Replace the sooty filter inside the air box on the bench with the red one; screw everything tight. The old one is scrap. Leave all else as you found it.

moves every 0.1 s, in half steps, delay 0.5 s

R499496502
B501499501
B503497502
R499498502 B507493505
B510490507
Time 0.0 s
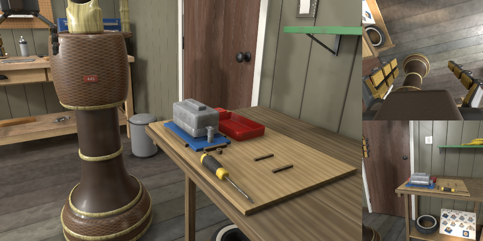C520 R383525451500600500404500470132e384375519

B514487510
B517484512
B520480514
B523477516
B527475519
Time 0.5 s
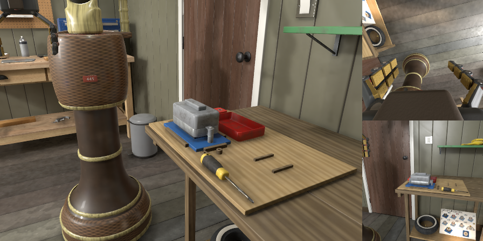C520 R384524449500600500405500469132e384375517

B529473521
B531470522
B534468524
B536466525
B538464526
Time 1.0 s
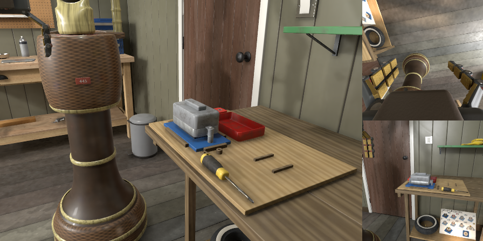C520 R384525436500600500406500465132e381375505

B539463527
B541462529
B542461529
B542460530
B542460530
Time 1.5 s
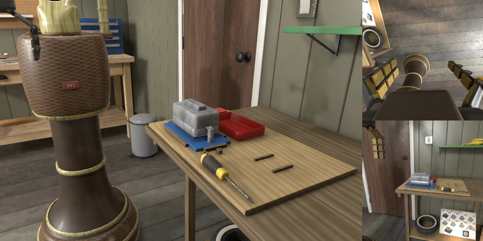C520 R387525414500600500410500456132e378375484

B543460530
B543460530
B542461529
B541461529
B540462528
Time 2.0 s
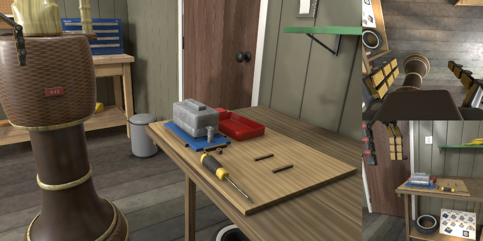C520 R393525387500600500415500447132e376375457

B539463527
B537465526
B535467525
B533469524
B531471522
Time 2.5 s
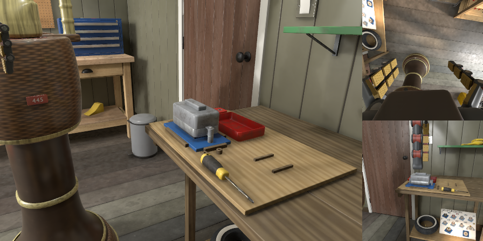C520 R402525361500600500422500438132e378375428

B529473520
B526475518
B522478516
B519482513
B516485511
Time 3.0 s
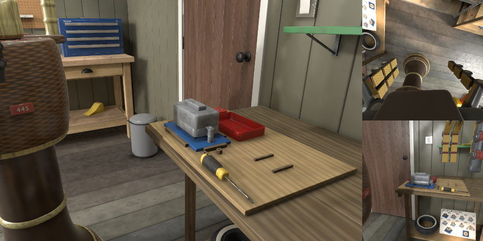C520 R412525340500600500428500431132e381375404

B513487509
B509490507
B506494505
hold
hold
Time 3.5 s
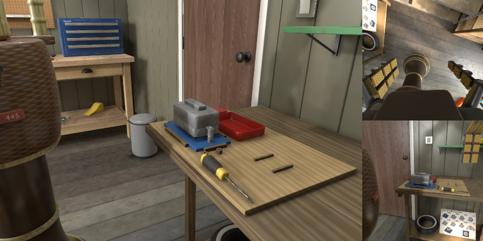C520 R419525327500600500432500427132e385375388

hold
R523502525500492500500
R548508545500484500500
R570512566500476500500
R579514577500472500500
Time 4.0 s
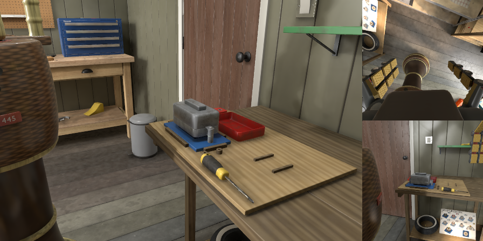C520 R421525323500600500434500425132e387375383

R582514583500470500500
R583514584500470497500
R583514584500470497500
R582514583501470499500
R582514580501470499500
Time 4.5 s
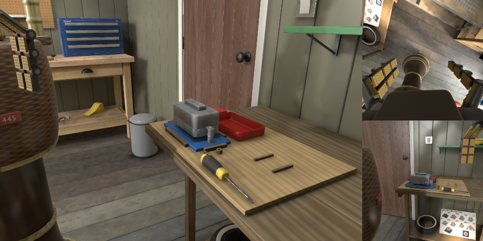C520 R433527334499600500444500417132e392376386

R582516580503470497500
R583516581503472497500
R582514580501472499500
R582514580500470497500
R583514581502470496500
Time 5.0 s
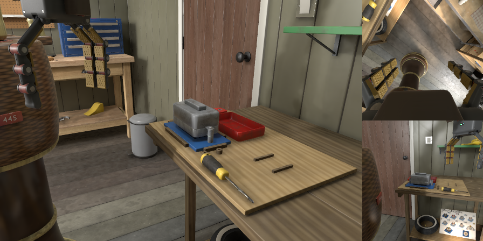C520 R456532356499600499469499405132e405378395

R583514581503470497500
R583514578501470499500
R583514578501470499500
R582514580503470497500
R582512580503470497500
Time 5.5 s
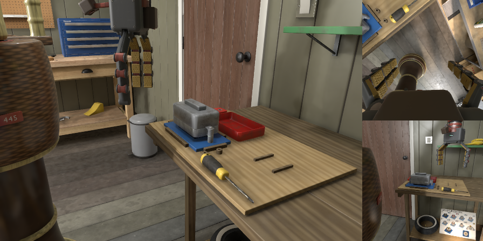C520 R479537377499600499496499400132e419383404

R579512577500472497500
R571512568500476497500
R560510559501478499500
R547506547503482497500
R535504536502486496500
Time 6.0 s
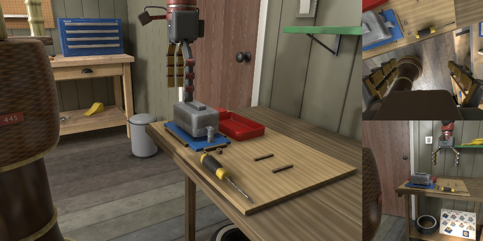C520 R502542399499600500524500403132e433392415

R519500518
hold
hold
R496496498500500500500
hold
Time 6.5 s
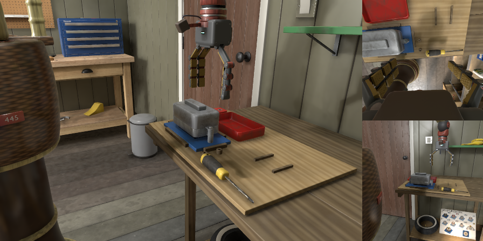C520 R519545415499600500543500410132e444401424

hold
hold
hold
R494494500
R493492498
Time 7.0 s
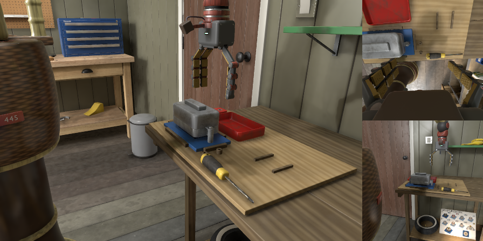C520 R521545416500600499545500411132e445402425

hold
hold
hold
R498518486500536500460
R497540473500572500460
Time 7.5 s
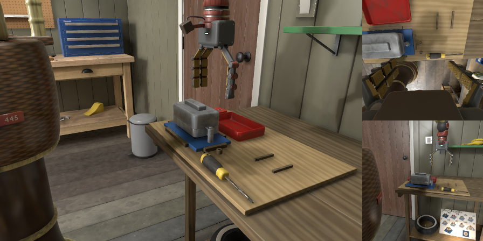C520 R521545417500600499545500411132e445402425

R495554464500586500460
R498550464501588499500
R496550466501588499500
R495550467499586499460
R495550464499586499460
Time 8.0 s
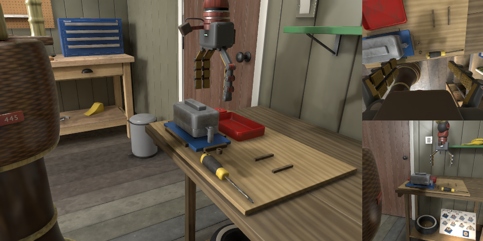C520 R521548414500600499528499404132e445403424

R496548466499586499460
R496544469500578500460
R499538474500566500460
R498520486499538499500
R497502494499512499500
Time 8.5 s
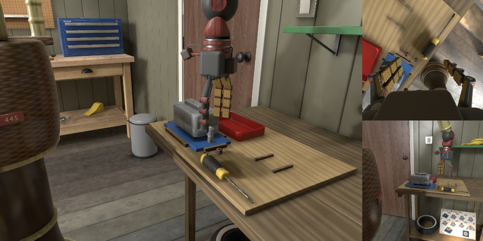C520 R521563405500600500449500414110e450414418

R496494501
hold
hold
hold
R497518500
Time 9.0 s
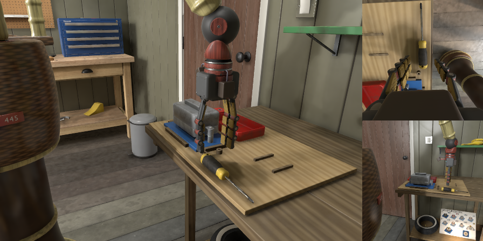C520 R521573399500600500411500455064e454423413

R496540501
R496550501
R500542500500500497500
R497534500
R494526500
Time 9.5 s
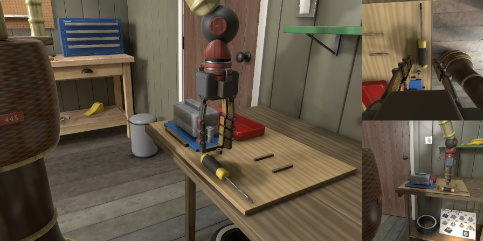C520 R521573399500600500411500454056e454423413

R497510500
R497500500
hold
hold
R497496500500500500472
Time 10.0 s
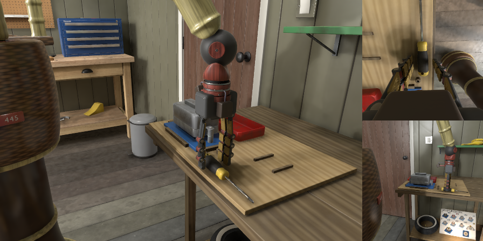C520 R520586399500600500411500454056e457432413

hold
hold
hold
hold
hold
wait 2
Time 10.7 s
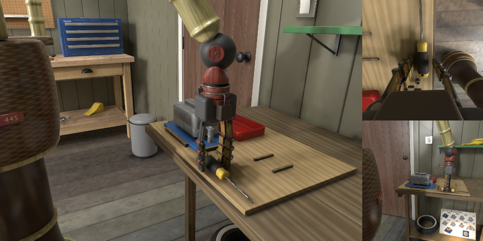C520 R520587399500600500411500454055e457433413

hold
hold
hold
hold
R497464500500498500500
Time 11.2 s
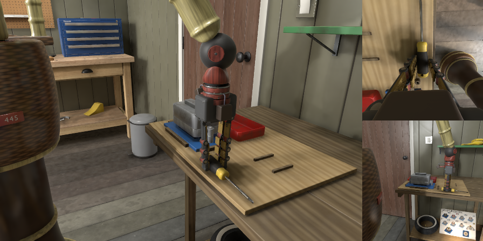C520 R520587399500600500411500454033e457433413

R490432501501490501500
R466416507505476506500
R428426513510460515500
R404442519516448521500
R393454521517444525500
R388462522518442527500
R388460525518440527500
R392462532517438528500
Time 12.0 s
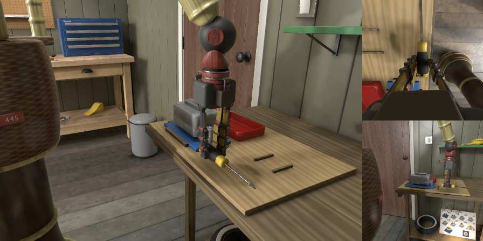C520 R517576400498600502415499447033e454424413

R401464543515438529500
R426472552508436533500
R450478558501436537500
R468484566496436538500
R475490568497440535500
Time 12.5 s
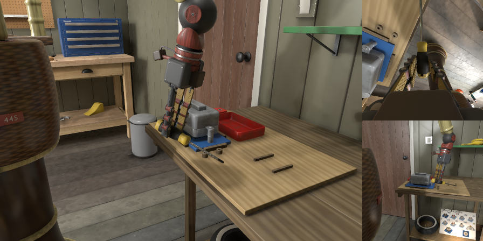C520 R490564405475596510453497412033e447411413

R483494559497448530500
R490502546497460524500
R500512533498472515500
R509518522498480507500
R517504517505488493500
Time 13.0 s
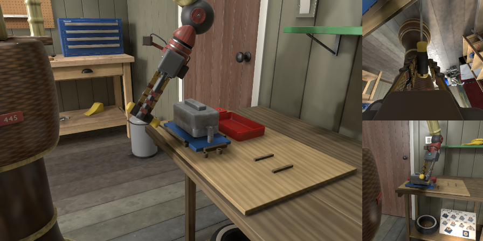C520 R473558419445583492511497401033e451413429

R520486514510496481500
R522472513513500475500
R522474513513502475500
R526478514513502475500
R526480514514500477500
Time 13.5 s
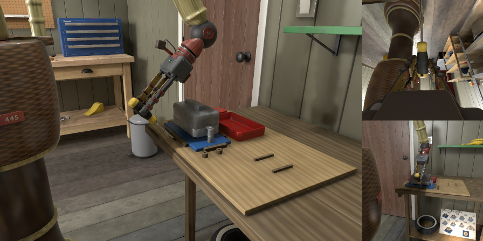C520 R473560431437571469544500410033e456424446

R526480514514500477500
R523482514511500477500
R523482514511500477500
R522484513513500475500
R525486513513500475500
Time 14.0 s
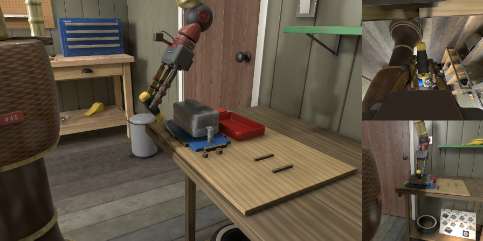C520 R479556435453585475546500411032e449412445

R525488513513500475500
R525490513513500478500
R525492516513500478500
R523494514513500475500
R520494514511500477500
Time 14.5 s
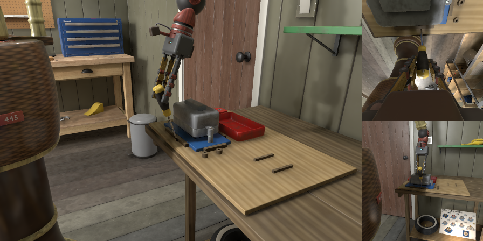C520 R486552438472595486546500411032e442402442

R511494506508500485500
R504494502
hold
hold
R494466500500530500490
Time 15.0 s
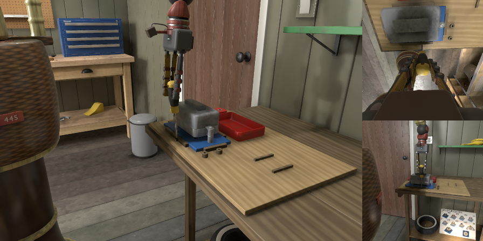C520 R494550442494600497546500411032e437396440

R490434501499560499500
R485414510499580499500
R477418526500592500500
R474434552501598501500
R470452578501600501500
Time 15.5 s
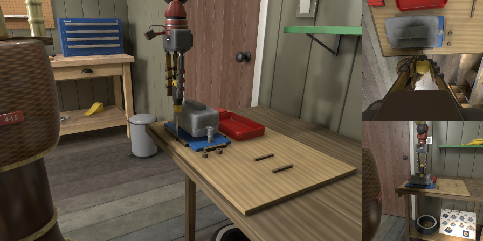C520 R496550443500600500546500411031e435394439

R468464593501600501500
R468464596501600501500
R474466591503600500500
R487470581503600500500
R522476566503600500500
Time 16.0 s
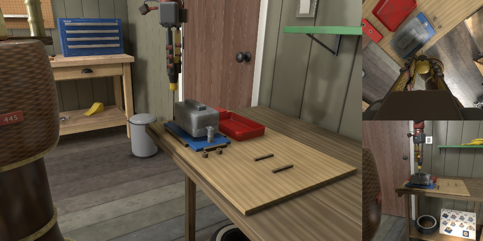C520 R492532449501600500474500403031e423382442

R554484551503598500500
R562506533503592500500
R547526520500582500500
R524534508500564497500
R503532503500546497500
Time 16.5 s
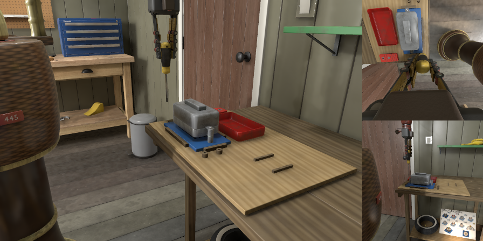C520 R486524473501600499407500463031e416378452

R492518500500524497500
hold
Re518504508
hold
hold
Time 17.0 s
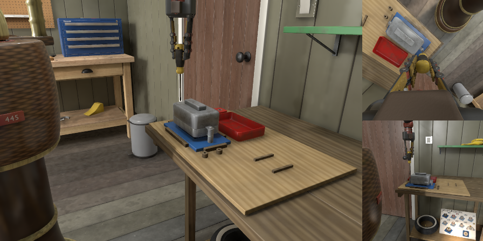C520 R499528482499600500408500539031e425386457

R500508500501500501500
R500516500
R499516499
R499510499
R496510498
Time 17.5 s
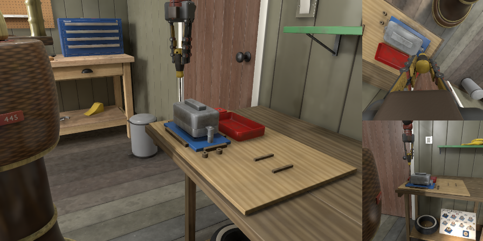C520 R498530482501600500413501549031e427387458

R496510498
hold
R496504498
hold
hold
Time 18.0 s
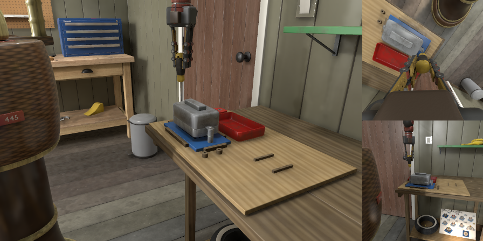C520 R499534482500600500413500549031e429389458

R496504498499452499500
R496504498499404499500
R496504498500384500500
R497504497500382500500
R496504496501380499500
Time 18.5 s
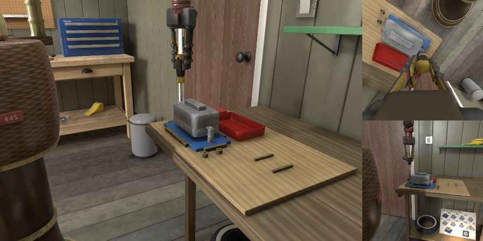C520 R499535482500600500413499549031e430390458

R496504496500380497500
R496502498500382497500
R499502499499382499500
R499502499500382500500
R499502499500382500500
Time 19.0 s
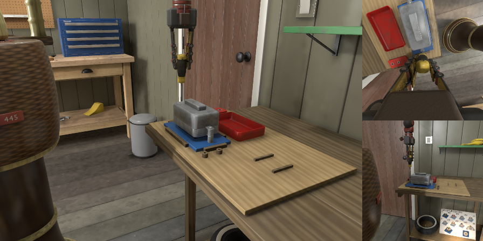C520 R499535481499600500407499463031e430390458

R499502499500380497500
R497502500500380497500
R497502500500382497500
R497502500499382499500
R500502500499382499500
